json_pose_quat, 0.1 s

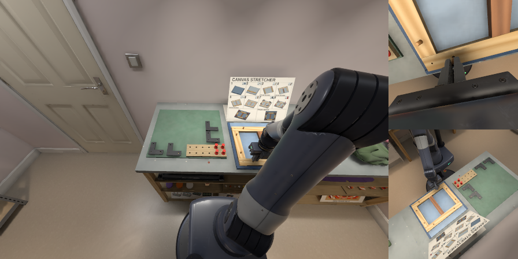R 355 -159 64, 0 0 -100, 1 -100 0, 7. Base. Camera 18 155 682, 65 1 -76, 2 -100 0
{"arm": {"position": [0.355, -0.159, 0.064], "rotation": [0.002, -1.000, -0.004, -0.001], "gripper": 0.007}, "base": [0.000, 0.000, 0.000]}

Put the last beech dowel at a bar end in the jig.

{"arm": {"position": [0.354, -0.159, 0.056], "gripper": 0.000}}
